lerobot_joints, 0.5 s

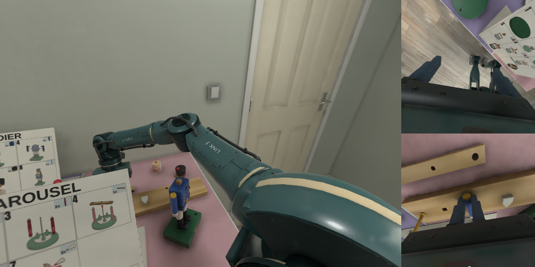R joints 96 24 -116 53 -59 84 54, 564 -200 42, -23 12 -97, -50 -87 1, 15. L joints -23 139 39 87 -46 97 -154, 429 307 357, 0 0 -100, 0 -100 0, 110. Torso joints 322. Base. Head -52 25. Camera 87 -72 482, 56 -71 -42, -78 -62 0
{"right_j1.pos": 95.8, "right_j2.pos": 23.5, "right_j3.pos": -115.9, "right_j4.pos": 53.3, "right_j5.pos": -58.9, "right_j6.pos": 83.7, "right_j7.pos": 53.8, "right_grip.pos": 13, "left_j1.pos": -22.5, "left_j2.pos": 138.8, "left_j3.pos": 39.1, "left_j4.pos": 86.6, "left_j5.pos": -46.0, "left_j6.pos": 97.3, "left_j7.pos": -154.0, "left_grip.pos": 100, "t1.pos": 322.5, "forward.pos": 0.0, "left.pos": 0.0, "turn_left.pos": 0.0, "pan.pos": -51.7, "tilt.pos": 24.9}

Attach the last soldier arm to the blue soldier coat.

{"right_j1.pos": 99.7, "right_j2.pos": 32.3, "right_j3.pos": -113.7, "right_j4.pos": 62.2, "right_j5.pos": -56.3, "right_j6.pos": 82.8, "right_j7.pos": 41.7, "right_grip.pos": 0, "left_j1.pos": -22.5, "left_j2.pos": 138.8, "left_j3.pos": 39.1, "left_j4.pos": 86.7, "left_j5.pos": -46.0, "left_j6.pos": 97.3, "left_j7.pos": -154.0, "left_grip.pos": 100, "t1.pos": 323.1, "forward.pos": 0.0, "left.pos": 0.0, "turn_left.pos": 0.0, "pan.pos": -51.6, "tilt.pos": 24.9}
